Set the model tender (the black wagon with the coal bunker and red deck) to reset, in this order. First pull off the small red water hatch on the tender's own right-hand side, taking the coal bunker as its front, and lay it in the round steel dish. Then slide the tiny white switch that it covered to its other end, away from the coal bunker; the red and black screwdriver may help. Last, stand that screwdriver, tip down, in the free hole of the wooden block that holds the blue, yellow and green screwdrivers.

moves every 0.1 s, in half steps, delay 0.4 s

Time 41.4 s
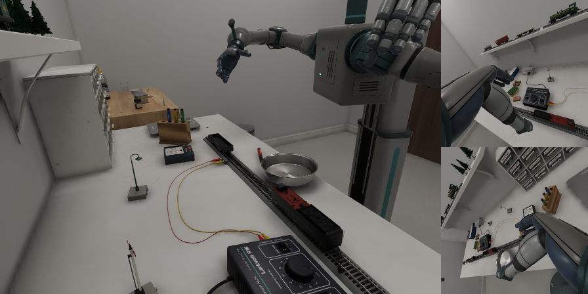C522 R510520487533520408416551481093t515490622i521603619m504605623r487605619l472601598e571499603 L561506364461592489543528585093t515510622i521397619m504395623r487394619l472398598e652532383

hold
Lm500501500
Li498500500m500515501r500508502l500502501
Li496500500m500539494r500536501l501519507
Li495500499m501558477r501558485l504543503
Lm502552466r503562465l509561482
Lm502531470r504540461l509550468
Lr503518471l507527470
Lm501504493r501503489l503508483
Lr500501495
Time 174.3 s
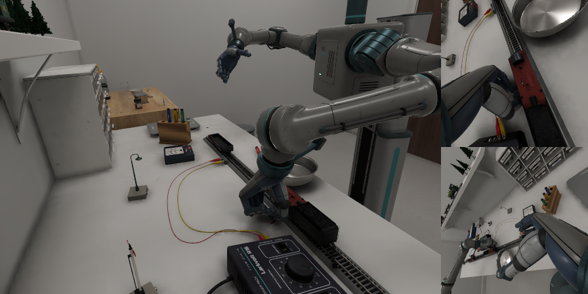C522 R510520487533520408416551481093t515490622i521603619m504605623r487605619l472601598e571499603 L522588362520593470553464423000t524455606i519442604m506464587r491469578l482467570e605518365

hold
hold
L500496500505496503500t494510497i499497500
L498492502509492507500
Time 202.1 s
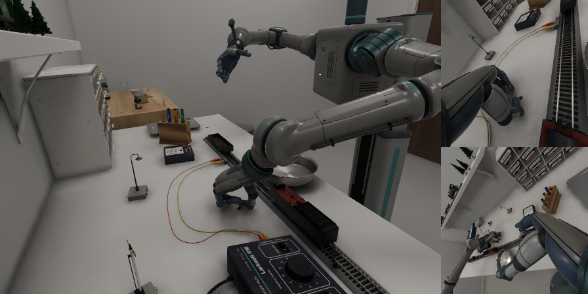C522 R510520487533520408416551481093t515490622i521603619m504605623r487605619l472601598e571499603 L502589380504600508589500455003t518468604i519436604m506464587r491469578l482468570e603516365

hold
L504500497t500495500i500504500
L508498497
L511498494t500497500i499500500
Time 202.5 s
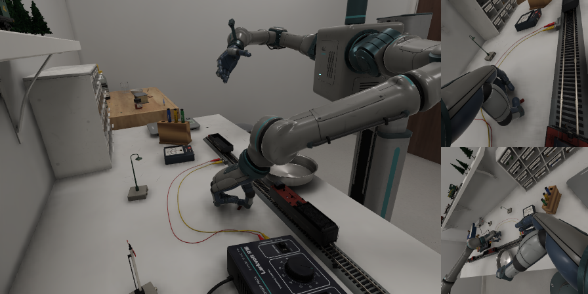C522 R510520487533520408416551481093t515490622i521603619m504605623r487605619l472601598e571499603 L501589380504600508589500455003t518468604i519436604m506464587r491469578l482468570e601514365

L513498494t500497498i500504498m500500498r500500498l501500499
L513500494t500499500i500502500m500499500r500500499l500499500
L511502496t500498498i501506498m500500499r500500498l500500499
L506502497t500501501i500500501m500500501r500500501l500499501
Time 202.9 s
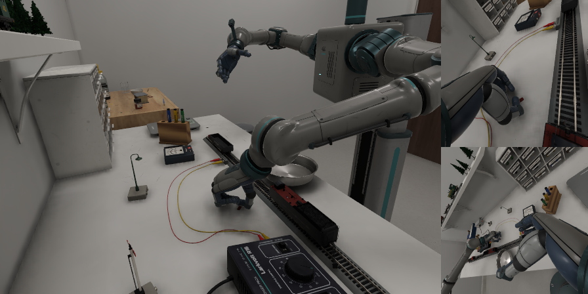C522 R510520487533520408416551481093t515490622i521603619m504605623r487605619l472601598e571499603 L503589380504600508589500455000t518464604i519439604m506464587r491469578l482468570e604519365

L500502498i500499500
L500502500r500500501
hold
hold
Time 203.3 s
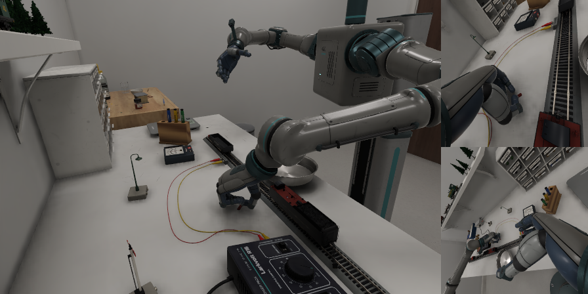C522 R510520487533520408416551481093t515490622i521603619m504605623r487605619l472601598e571499603 L505589379504600508589500455000t518462603i519442603m506464586r491469577l482468570e607523365

hold
hold
L500502500
L500504500
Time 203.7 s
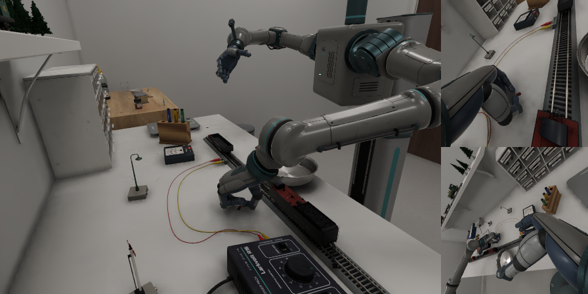C522 R510520487533520408416551481093t515490622i521603619m504605623r487605619l472601598e571499603 L505589379504600508589500455000t518464604i519441604m506464587r491469579l482467570e607523365

L500504500
L500504500
L500504500
L500504500
L500504500
L500504500
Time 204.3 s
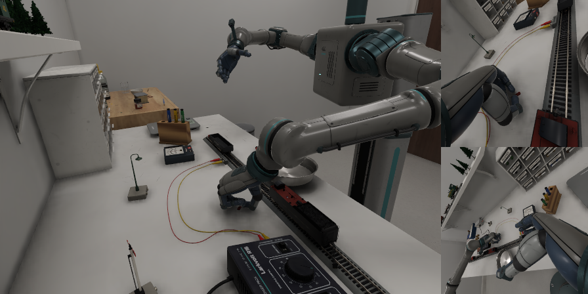C522 R510520487533520408416551481093t515490622i521603619m504605623r487605619l472601598e571499603 L505590379504600508589500455000t518464604i519441604m506464587r491469579l482467570e607523365

L500500500
hold
hold
hold
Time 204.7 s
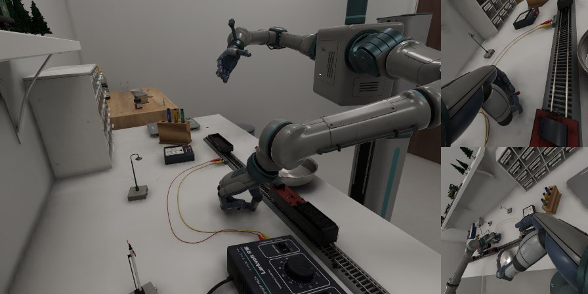C522 R510520487533520408416551481093t515490622i521603619m504605623r487605619l472601598e571499603 L505590379504600508589500455000t518463604i519441604m506464587r491469579l482467570e607522365

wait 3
L500502500
hold
L500504500
hold
hold
Lt500500501
hold
Li500500501
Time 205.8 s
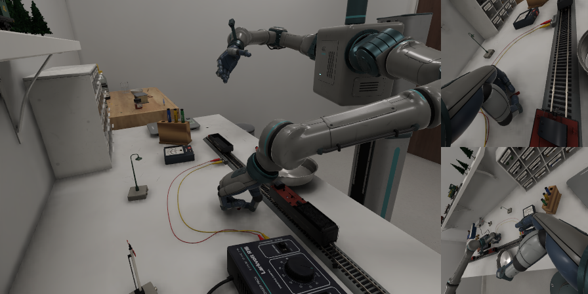C522 R510520487533520408416551481093t515490622i521603619m504605623r487605619l472601598e571499603 L505590379504600508589500455000t518463604i519441604m506464587r491469579l482467570e607522365

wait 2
Lt500500501
hold
Lt500499501i500502499
L500506500t500495500i501505499
L500506500500500498500
L500506500i501504499
Lt500502500i500501499r500500499
L500508500498500498500t500500499i500503498m500501498r500501497l501501498
Lt500499498i500503497m500502496r500501496l501501496
L502506500500500498500t500498499i500504498m500502496r500501496l502501496
Lm500502496r500501496l502501496
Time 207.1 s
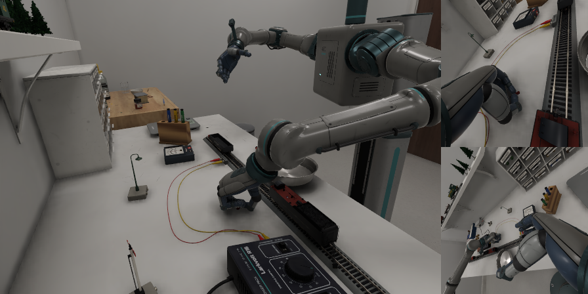C522 R510520487533520408416551481093t515490622i521603619m504605623r487605619l472601598e571499603 L505590379505600508589499455000t518460604i520445603m506464587r491469579l482467570e606522365

L502506500500500498500m500502496r500501496l501500496
Lm500502496r500501496l501501496
Lm500501496r500501496l501501496
Lm501501496r500501496l501500497
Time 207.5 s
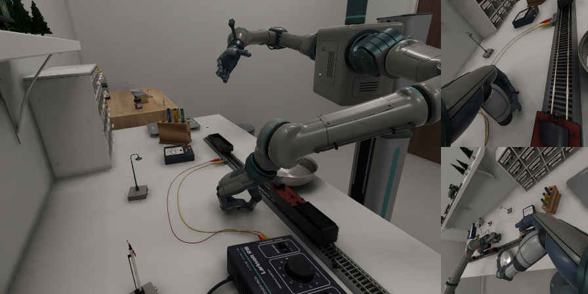C522 R510520487533520408416551481093t515490622i521603619m504605623r487605619l472601598e571499603 L505591379506600507589498455000t517461602i520446602m506466583r492470575l483468566e605521365

hold
Lm500500496r500500496l500499498
hold
hold
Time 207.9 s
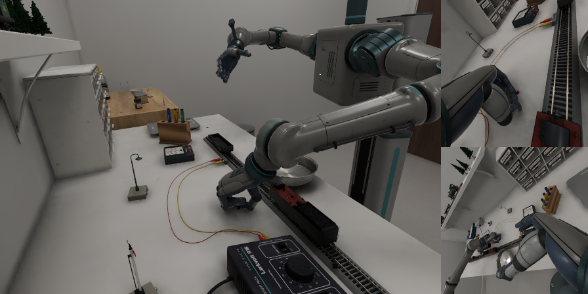C522 R510520487533520408416551481093t515490622i521603619m504605623r487605619l472601598e571499603 L505591379506600507589498455000t517461602i520446602m507467578r492471570l484470561e605520365

L502504500m500500498r500500497
L502502500
L502498498
L502494498t501497499r500499498
L500490500
L500488502t501496499i501503498
L500486500i501504498
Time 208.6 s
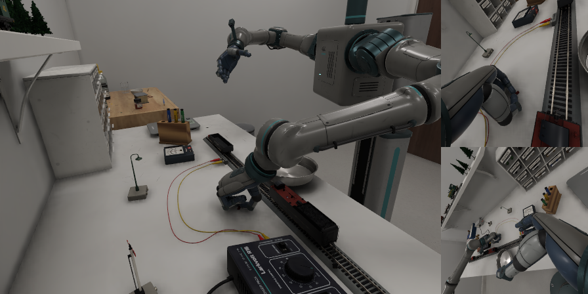C522 R510520487533520408416551481093t515490622i521603619m504605623r487605619l472601598e571499603 L505590379506600507589497455000t517461603i520446603m507467573r492471566l483469558e605521365

L500486500t500497499
L500490500
hold
Lt500497499
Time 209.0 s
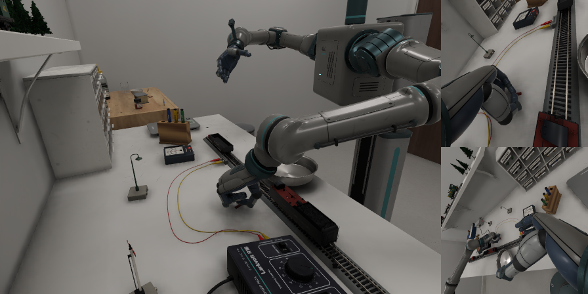C522 R510520487533520408416551481093t515490622i521603619m504605623r487605619l472601598e571499603 L505588379506600507589497455000t518459603i520448602m507468573r492471566l483469558e606522365

hold
L498500500500502498500
L498502502497512496500t500499499i500501499m500499503r499500502l500500502
L496502503495524497500t500502500i499497500m500498509r499499507l501501506
L496502501495530495500t500504502i499494502m499497513r499499506l500499510
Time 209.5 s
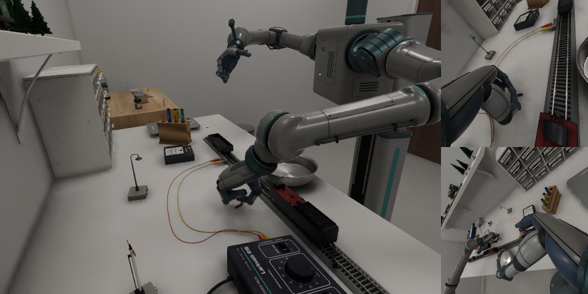C522 R510520487533520408416551481093t515490622i521603619m504605623r487605619l472601598e571499603 L505587379506600507589497455000t518459603i520448602m507468573r492471566l483469558e607522365

L498502500495530493500m499497509l500500506
L496504503495530493500t500503501m499498506r500499503l499499504
L496504503495530495500r500499503
L496504503497528494500l500499502
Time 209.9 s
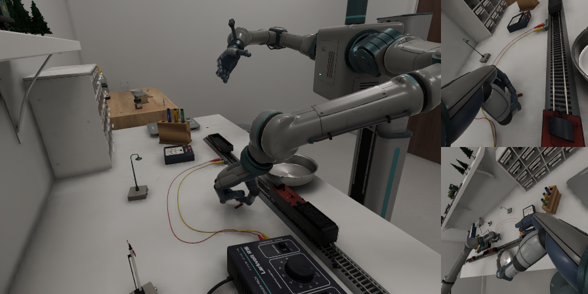C522 R510520487533520408416551482093t515490622i521603619m504605623r487605619l472601598e571499603 L505587379510599503581493442000t517460603i519445603m507466581r492470572l483469563e599511365

L496504503497522494500r500500502l500499502
L498502502r500500502l500499504
L500500502500504500500
Ll500500502
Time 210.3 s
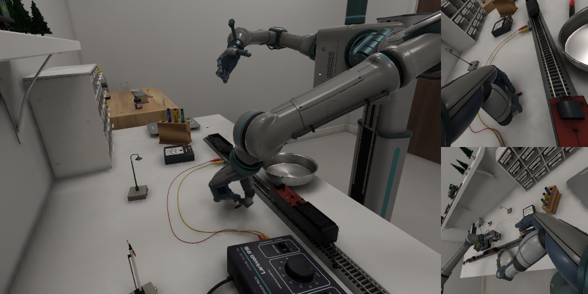C522 R510520487533520408416551482093t515490622i521603619m504605623r487605619l472601598e571499603 L505588379515599496566487426000t518463604i519442604m506464586r491469576l482468567e588503368

Ll500500501
hold
hold
hold
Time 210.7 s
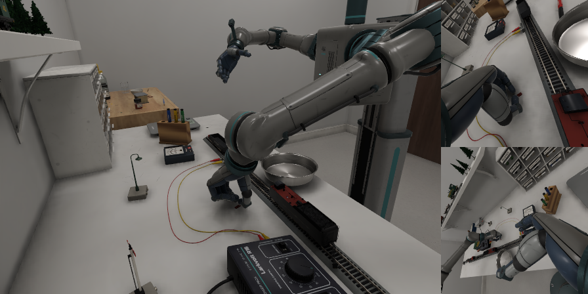C522 R510520487533520408416551481093t515490622i521603619m504605623r487605619l472601598e571499603 L504588379516599495562486422000t517463604i519442604m506464586r491468578l482468570e586502369

L502500498
hold
L504502497
hold
L502502498
L500504500
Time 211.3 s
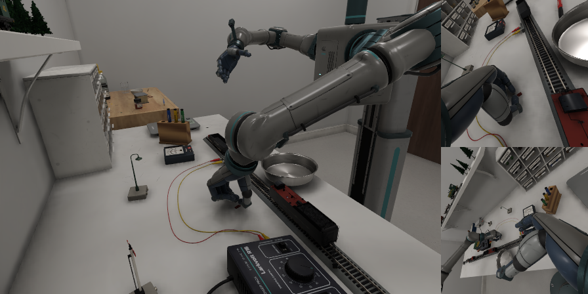C522 R510520487533520408416551481093t515490622i521603619m504605623r487605619l472601598e571499603 L505588379516599495562486422000t517463604i519442604m506464586r491468578l482468570e586502369

L500502500
hold
hold
hold
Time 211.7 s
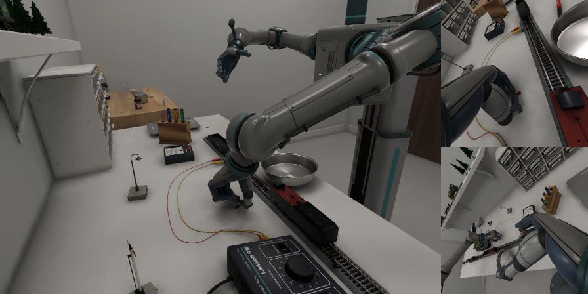C522 R510520487533520408416551481093t515490622i521603619m504605623r487605619l472601598e571499603 L505589379516599495562486422000t517463604i519442604m506464586r491468578l482468570e586502369

hold
L500502500
L500504500
L500504500
L500504500
hold
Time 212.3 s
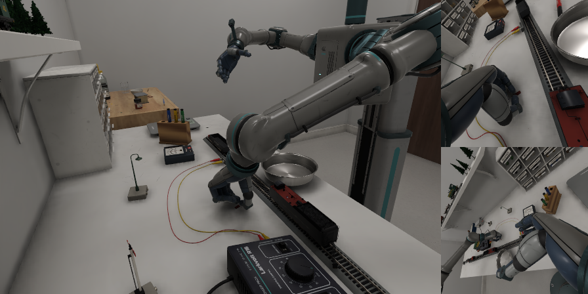C522 R510520487533520408416551481093t515490622i521603619m504605623r487605619l472601598e571499603 L505589379516599495562486422000t517463604i519442604m506464586r491468578l482468570e586502369

L500502500
L500504500
hold
L500504500
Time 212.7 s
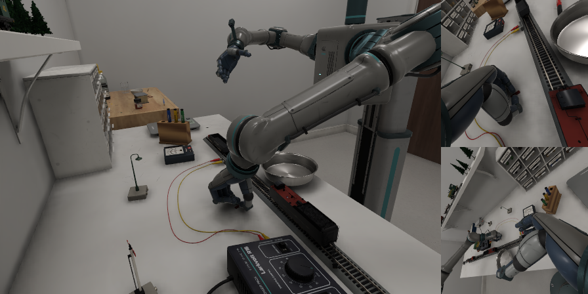C522 R510520487533520408416551481093t515490622i521603619m504605623r487605619l472601598e571499603 L505590379516599495562486422000t517463604i519442604m506464586r491468578l482468570e586502369

Li499499500
L500504500
L500506500
Li499498501
Li499497502
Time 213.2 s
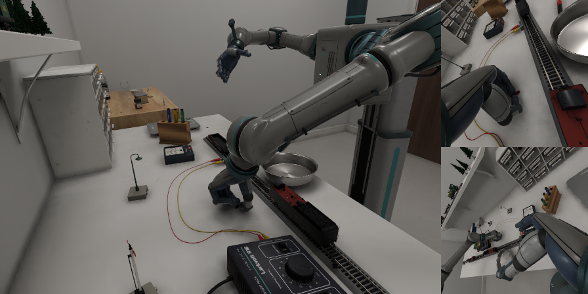C522 R510520487533520408416551481093t515490622i521603619m504605623r487605619l472601598e571499603 L505590379516599495562486422000t517463604i519442603m506464586r491468578l482468570e586503369

hold
Li499496502
hold
Li499496503
hold
Li499496503
Li498495503
Li498495504
L500508498
hold
Li498494504
hold
Li498493505
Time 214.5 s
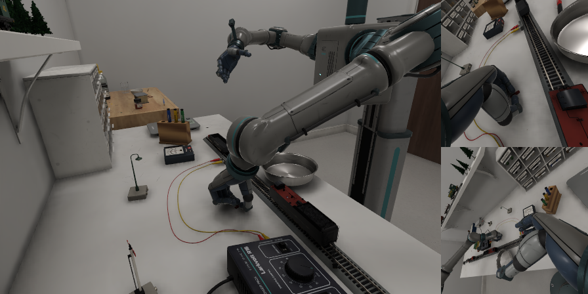C522 R510520487533520408416551481093t515490622i521603619m504605623r487605619l472601598e571499603 L505590379515599495562487422000t517463604i519443603m506464586r491468578l482468570e586503369

hold
hold
Li498492505
hold
hold
L500510498500500500500
L502510498502500502500i498491505
L502508498505500503500
hold
L500508500502500502500i497491506
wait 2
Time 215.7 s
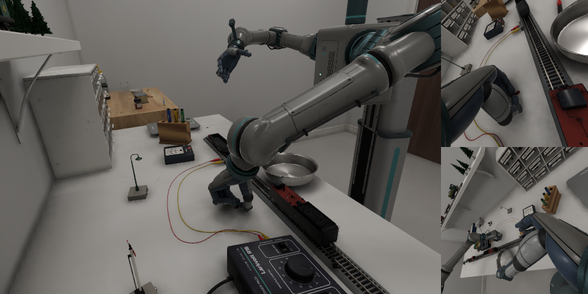C522 R511520487533520408416551481093t515490622i521603619m504605623r487605619l472601598e571499603 L505590379515599496562488422000t517463604i519442603m506464586r491468578l482468570e586503369

L500510498
Li497490505
hold
hold
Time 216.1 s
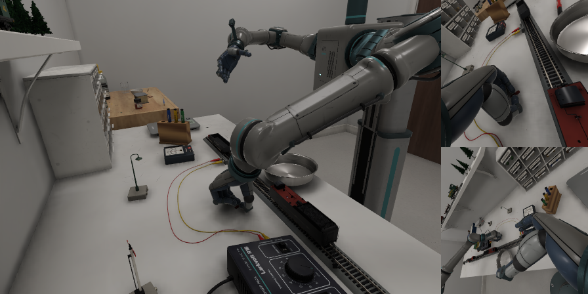C522 R511519487533520408416551481093t515490622i521603619m504605623r487605619l472601598e571499603 L505590379513599499562491422000t517463604i519442604m506464587r491468578l482468570e587504368

L500506500t500508501i496481505
L500502500i496479505
L500498500t500507501i496479504
L500496500t500503499i497484503
L500492500t500501499i498490502
L500490500i499497501
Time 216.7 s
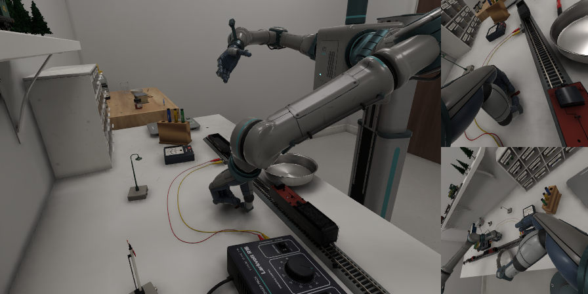C522 R511520487533520408416551481093t515490622i521603619m504605623r487605619l472601598e571499603 L505590379513599499562491422005t517469605i518434606m506464587r491468578l482468570e587504368

L500490500i501507499
L500494500i502512497
L500496500i502512497
hold
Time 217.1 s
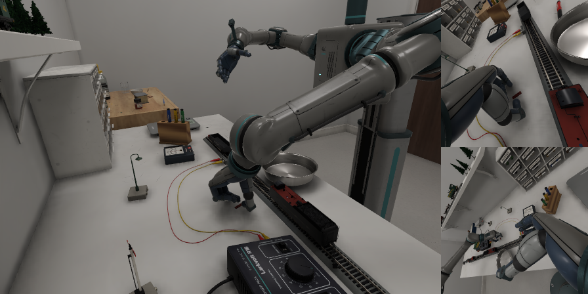C522 R510520487533520408416551481093t515490622i521603619m504605623r487605619l472601598e571499603 L505588379513599498562491422016t517472604i515419609m506464587r491468578l482468570e588504368

Lt500500499
hold
Lt500499500
Lt500500501
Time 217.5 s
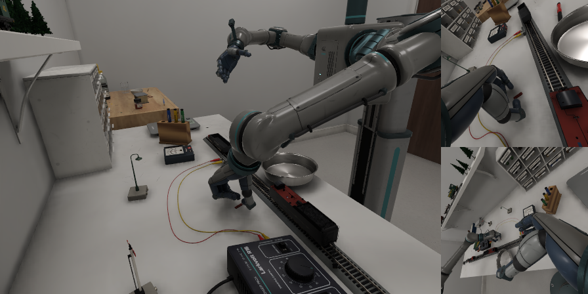C522 R510520487533520408416551481093t515490622i521603619m504605623r487605619l472601598e571499603 L505587379513599498562490422009t517472604i517431606m506464586r491468578l482468570e589503368

Lt502500503
Lt504484501
Lt504481498
Lt503478494
Lt503479491
Lt503480490
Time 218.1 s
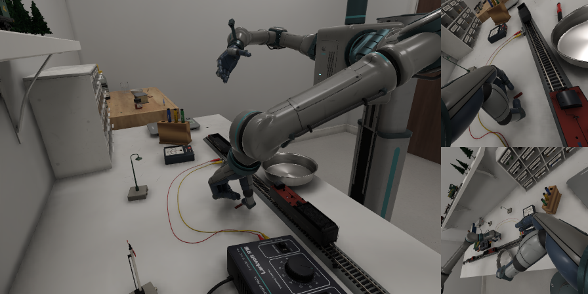C522 R510520487533520408416551481093t515490622i521603619m504605623r487605619l472601598e571499603 L505587379513599498562490422006t519469606i518432606m506464586r491468578l482468570e589503368

Lt502485493
Lt500490497
Lt499493501
Lt498495503
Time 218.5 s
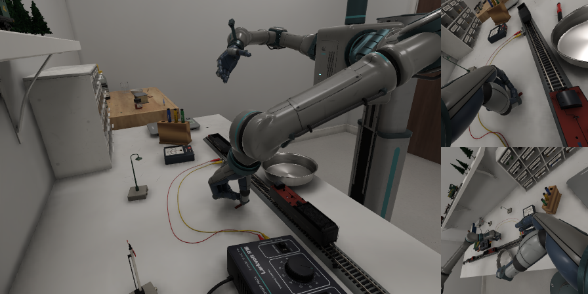C522 R510520487533520408416551481093t515490622i521603619m504605623r487605619l472601598e571499603 L505587379513599498562490422000t523444600i518432606m506464587r491468578l482468570e589503368

Lt497496503
Lt497497502
Lt497497501
Lt497509502i502512497
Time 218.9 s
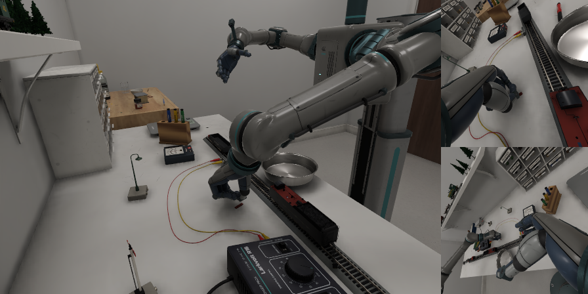C522 R510520487533520408416551481093t515490622i521603619m504605623r487605619l472601598e571499603 L505587379513599498562490422000t524438602i517429607m506463587r491468578l482468570e589503368

L502500498t495522500
L502498498
L502498498500498502500t495518500i501506497m500499500
Lt497511500
L500500500500500500500
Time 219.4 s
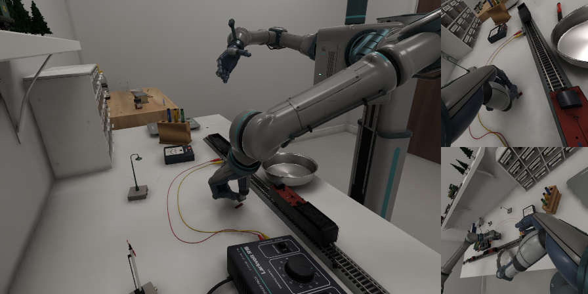C522 R510520487533520408416551481093t515490622i521603619m504605623r487605619l472601598e571499603 L505587379513599498562490422000t523444604i518434607m506464587r491468578l482468570e589503368

Lt499503499
hold
hold
hold
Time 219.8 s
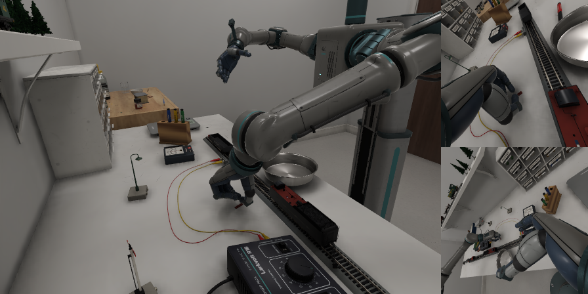C522 R510520487533520408416551481093t515490622i521603619m504605623r487605619l472601598e571499603 L505586378512599498563491423000t518462604i519440604m506463586r491468578l482468570e590504367

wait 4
L500504500
L502508500
L502510500
L502510500
L500510500
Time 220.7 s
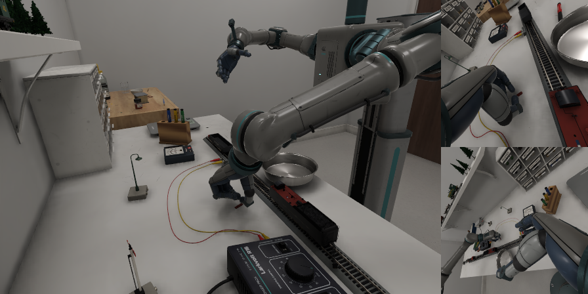C522 R510520487533520408416551481093t515490622i521603619m504605623r487605619l472601598e571499603 L505587378512599498562491422000t518464603i519440604m506463586r491468578l482468570e589504367

L500508500
L500506500
L500504500
hold
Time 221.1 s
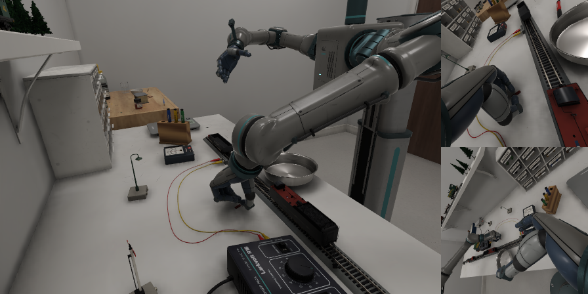C522 R510520487533520408416551481093t515490622i521603619m504605623r487605619l472601598e571499603 L505589378512599498562491422000t518464603i519440604m506463586r491468578l482468570e589504368

L500502500
L500504500
hold
L500502500
